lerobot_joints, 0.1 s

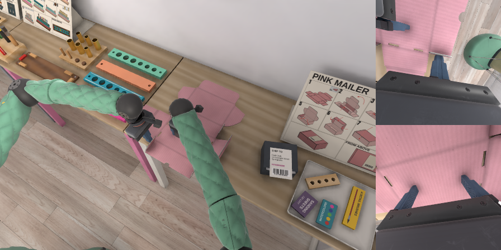R joints 96 29 -92 90 94 -90 54, 840 -50 15, 1 0 -100, 13 -99 0, 107. L joints 90 36 -80 108 94 -92 -11, 730 50 61, 2 -14 -99, -99 -13 0, 0. Torso joints 446. Base. Camera 502 -427 959, 36 37 -86, 64 -76 -7
{"right_j1.pos": 95.6, "right_j2.pos": 28.8, "right_j3.pos": -92.2, "right_j4.pos": 90.3, "right_j5.pos": 94.1, "right_j6.pos": -90.1, "right_j7.pos": 53.9, "right_grip.pos": 98, "left_j1.pos": 90.2, "left_j2.pos": 36.3, "left_j3.pos": -79.6, "left_j4.pos": 107.6, "left_j5.pos": 94.2, "left_j6.pos": -92.0, "left_j7.pos": -11.0, "left_grip.pos": 0, "t1.pos": 445.9, "forward.pos": 0.0, "left.pos": 0.0, "turn_left.pos": 0.0}

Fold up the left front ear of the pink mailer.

{"right_j1.pos": 95.1, "right_j2.pos": 28.5, "right_j3.pos": -93.1, "right_j4.pos": 90.3, "right_j5.pos": 93.1, "right_j6.pos": -90.0, "right_j7.pos": 54.3, "right_grip.pos": 98, "left_j1.pos": 86.2, "left_j2.pos": 36.6, "left_j3.pos": -78.1, "left_j4.pos": 108.3, "left_j5.pos": 92.5, "left_j6.pos": -84.8, "left_j7.pos": -11.3, "left_grip.pos": 0, "t1.pos": 446.2, "forward.pos": 0.0, "left.pos": 0.0, "turn_left.pos": 0.0}
